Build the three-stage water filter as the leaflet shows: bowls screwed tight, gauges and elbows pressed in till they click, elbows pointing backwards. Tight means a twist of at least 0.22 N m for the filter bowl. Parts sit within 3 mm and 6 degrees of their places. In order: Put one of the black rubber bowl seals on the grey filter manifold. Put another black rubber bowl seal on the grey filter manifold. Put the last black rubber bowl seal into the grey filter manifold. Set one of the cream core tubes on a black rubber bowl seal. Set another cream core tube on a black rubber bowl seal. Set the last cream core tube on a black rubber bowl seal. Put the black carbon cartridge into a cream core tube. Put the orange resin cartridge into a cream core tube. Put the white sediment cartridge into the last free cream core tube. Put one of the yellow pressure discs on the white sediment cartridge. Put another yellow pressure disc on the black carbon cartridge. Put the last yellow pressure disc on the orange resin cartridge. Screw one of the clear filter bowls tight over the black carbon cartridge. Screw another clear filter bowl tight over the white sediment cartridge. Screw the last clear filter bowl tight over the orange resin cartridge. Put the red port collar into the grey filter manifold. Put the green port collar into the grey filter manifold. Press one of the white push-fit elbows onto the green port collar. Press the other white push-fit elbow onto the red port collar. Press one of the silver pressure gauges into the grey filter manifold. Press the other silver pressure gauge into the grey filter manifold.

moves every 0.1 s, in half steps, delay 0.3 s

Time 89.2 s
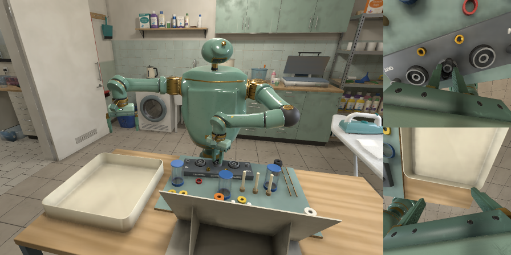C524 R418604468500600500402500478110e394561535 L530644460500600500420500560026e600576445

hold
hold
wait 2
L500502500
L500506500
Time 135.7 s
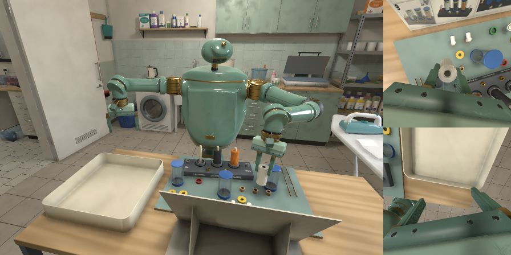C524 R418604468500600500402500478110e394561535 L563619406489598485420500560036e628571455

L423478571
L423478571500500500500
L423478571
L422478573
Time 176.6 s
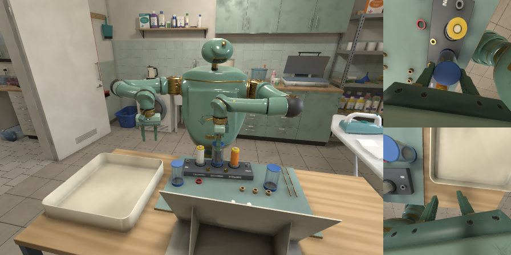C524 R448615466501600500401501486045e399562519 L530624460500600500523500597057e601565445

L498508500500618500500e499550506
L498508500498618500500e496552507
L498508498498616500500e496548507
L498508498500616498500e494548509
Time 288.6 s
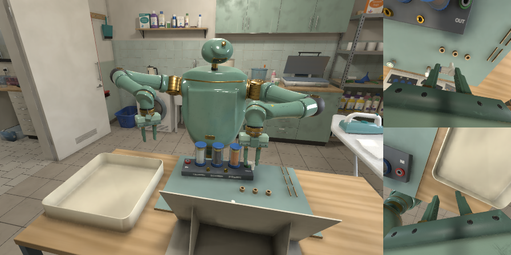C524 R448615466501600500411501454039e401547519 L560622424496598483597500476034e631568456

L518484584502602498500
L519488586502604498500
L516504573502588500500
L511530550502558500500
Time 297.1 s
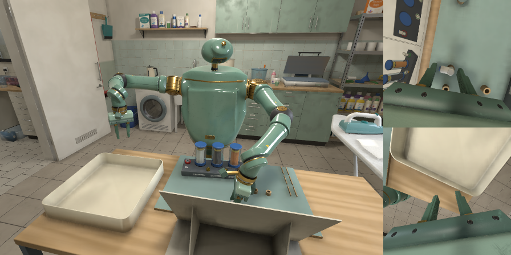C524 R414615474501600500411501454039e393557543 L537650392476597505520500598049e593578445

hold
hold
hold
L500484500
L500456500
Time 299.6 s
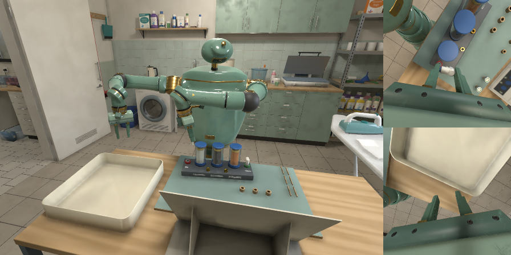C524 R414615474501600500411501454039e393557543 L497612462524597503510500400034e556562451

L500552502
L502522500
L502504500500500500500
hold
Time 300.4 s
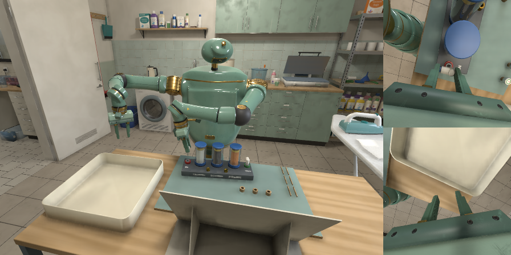C524 R414615474501600500411501454039e393557543 L494630467524597497488500401034e552579455

L500532500504498501500
L500526502
L500520502500500500500
L500518502
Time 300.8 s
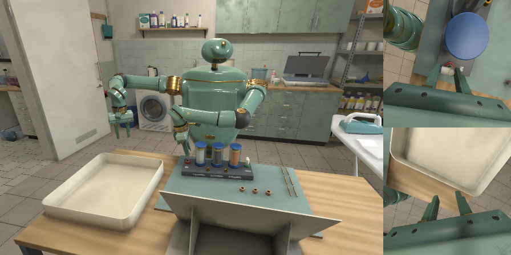C524 R414615474501600500411501454039e393557543 L494636467524597500489503401034e552583456

L502518500
L502514500
hold
hold
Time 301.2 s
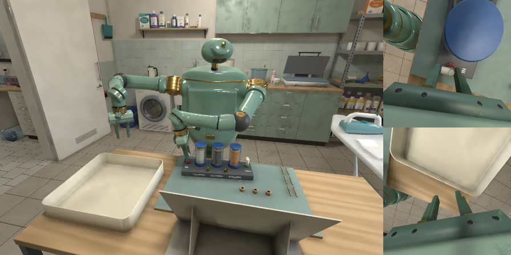C524 R414615474501600500411501454039e393557543 L494641467524597501490504401034e552587457

hold
L500510500
L500514500
L500518500
L502522500
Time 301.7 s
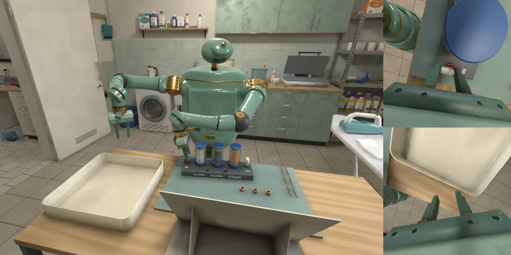C524 R414615474501600500411501454039e393557543 L494641467524597500490503401034e552588457

hold
hold
L502514500
L502508500
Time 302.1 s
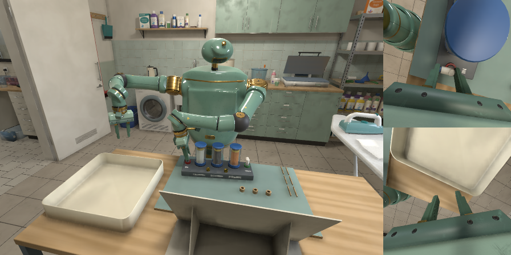C524 R414615474501600500411501454039e393557543 L493642467524597500490502401034e552589458

L502504500
L502502500
hold
hold
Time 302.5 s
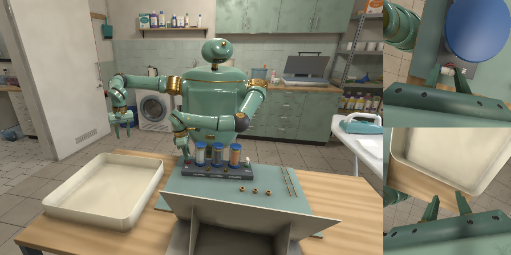C524 R414615474501600500411501454039e393557543 L493642467524597500489502401034e552589457

L500500500
L500498500500498500500
L500496500
L500496500
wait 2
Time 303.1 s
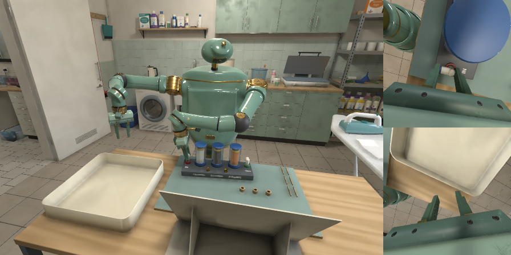C524 R414615474501600500411501454039e393557543 L493642467523597500489502401034e552589457

L500496500
L500494500
L500500500
L500508500
hold
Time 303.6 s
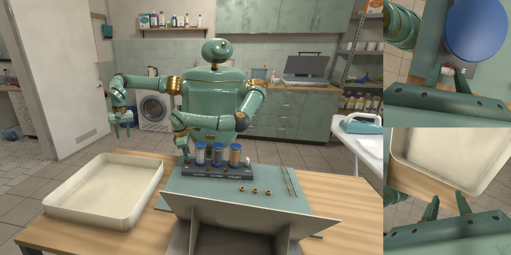C524 R414615474501600500411501454039e393557543 L493641467523597500490503401034e552588457

hold
L500508500e501516506
L500514500502500500500e500520508
L500518500
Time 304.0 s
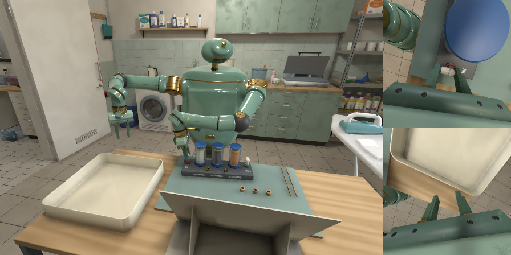C524 R414615474501600500411501454039e393557543 L493642467524597500490503401034e552588457

L500522500
hold
hold
L500514500
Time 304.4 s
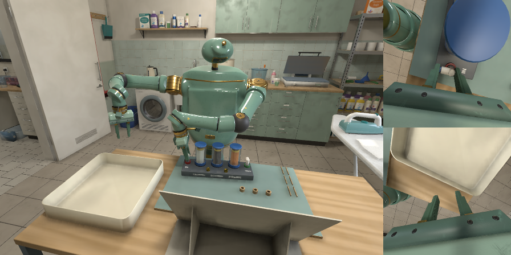C524 R414615474501600500411501454039e394557543 L493642467524597500490502401034e552589458

L500508500
L500504500
L500502500
hold
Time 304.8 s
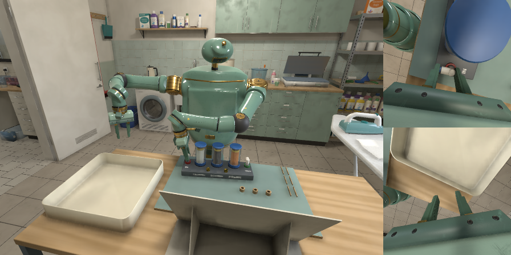C524 R414615474501600500411501454039e394557543 L493642467524597500489502401034e552590458

hold
L500500500
L500498500500500500500
L500496500
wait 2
L500498500
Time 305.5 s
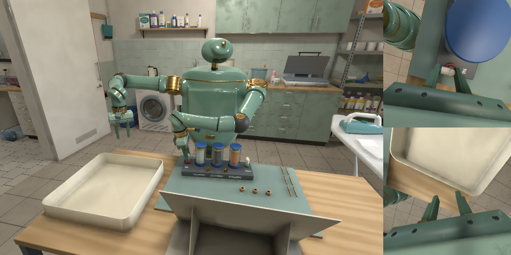C524 R414615474501600500411501454039e393557543 L493642467524597500490502401034e552590458

L500500500
hold
hold
R500500500500500500504 L500502500502500500510
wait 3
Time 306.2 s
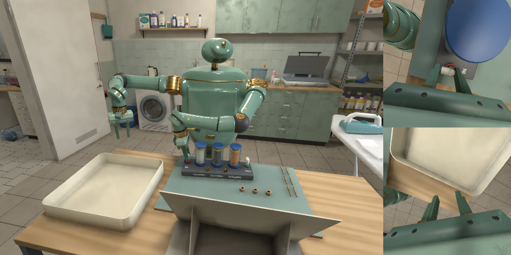C524 R414615474501600500411501454041e393557543 L493642467524597500490502401034e552590458

L502484502
L502458502
R510496492500504500500 L502430500
R526492477496508499500 L502406500500498500500
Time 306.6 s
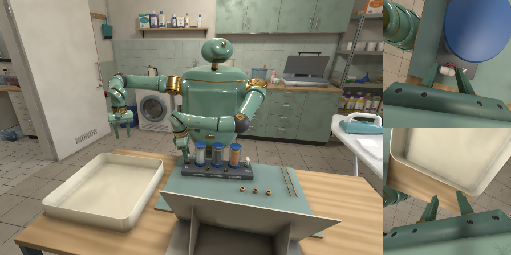C524 R414615474501600500411501454043e393557543 L493643467523597500490503401044e552590458

R545498455492512498500 L515398497500482500500
R564516436491518496500 L535402491500458502500
R576528425489522495500e520480422 L551424485499432504500
R582532420489522495500e525482415 L564450480499410504500
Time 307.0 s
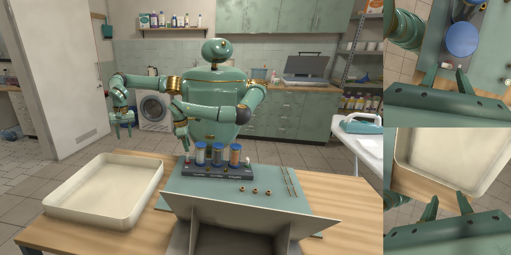C524 R417615470501600498409500458043e394555540 L494626467523597501492502400044e552578455

R580530420486522497500e532488415 L570476479499402504500
R582532420486522497500 L573492477499398506500
R579532422486522497500 L573502476497398503500
R579530422484522496500 L573504476496398501500e604486493
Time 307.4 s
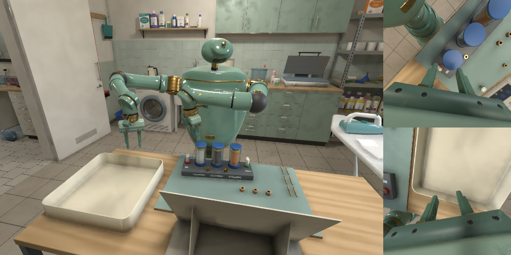C524 R433621454503600492404501473043e398551524 L505612463517598510545502411044e565561448

R579530422484522496500 L571504475496398501500
R579530423486522499500 L571504475494400501500
R579532422486522499500 L572504473494400501500
R577530421486522499500 L572504471494402499500
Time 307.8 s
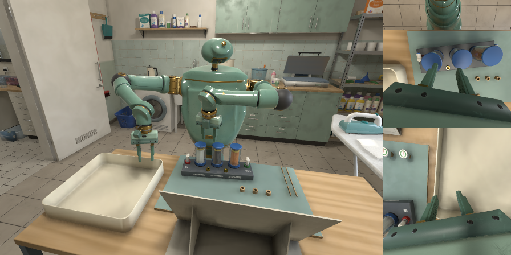C524 R448627439503599484401501487043e407551505 L518612459505599515591502458044e588557444

R577530421485522501500 L572504471495400497500
R575528423485522501500 L572504473497400495500
R569526430485520501500e585520450 L574504474497400495500
R556520445487516501500 L574502472497402495500
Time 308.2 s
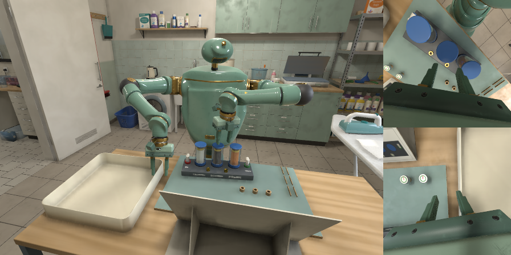C524 R467635420499597474400500507043e422555488 L536613452494599509591502541044e609553447

R537512463492512500500 L576502472497400493500
R516504485 L576502474499400494500
R501500496 L574504474500400492500
L576504474502400492500
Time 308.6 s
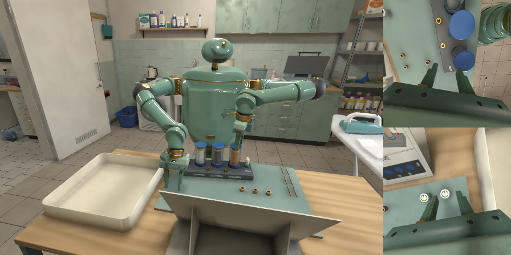C524 R480641408494595468402500519043e441560476 L550614446493600503547501588044e625549455

L568502479501410494500
L555502484503428497500
L535502489503454497500
L515500495501480496500
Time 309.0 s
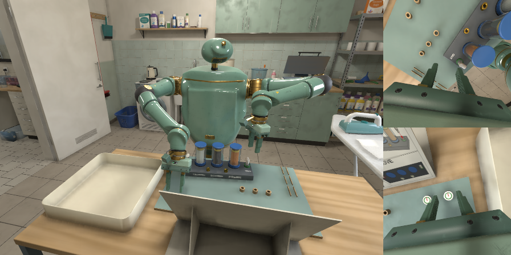C524 R481641405493594467402501522043e443561475 L569615440498600499465500594044e636546462

hold
L498498500500500500500
hold
R502512502
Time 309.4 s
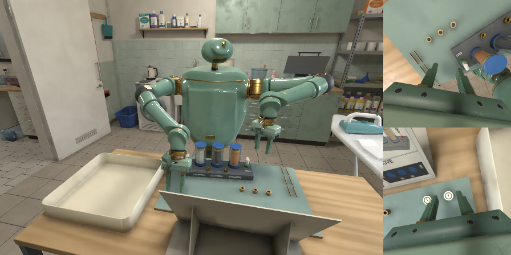C524 R482641405493594467402501522043e443561475 L575615438500600500440500580044e640546466

R503536507 L500500502
R503552507
R502546502
R500530500
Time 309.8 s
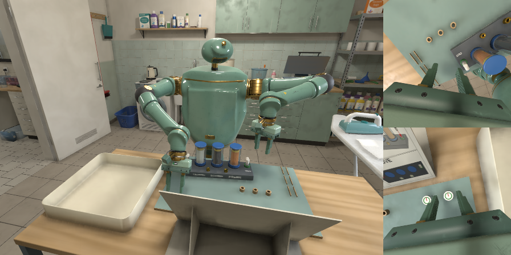C524 R482644406493594467402501522043e443562475 L575615437500600500440500580044e640546466

R500512502
R500502502
hold
hold
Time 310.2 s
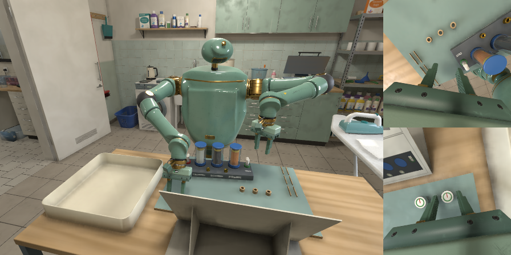C524 R482652406493594467402501522043e445568475 L575615437500600500440500580044e640546466

R500498500500500500475
hold
hold
hold
R502484502
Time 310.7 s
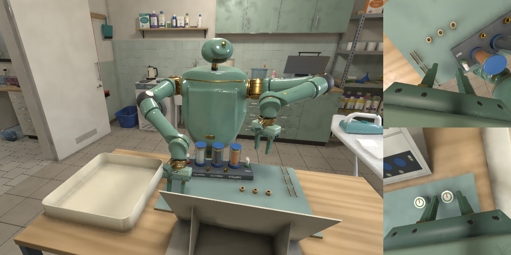C524 R482652406493594467402501522043e445568475 L575615437500600500440500580044e640546466

R502458502
R512446511500478500500
R529456527502440502500e464472516
R540474540502412502500
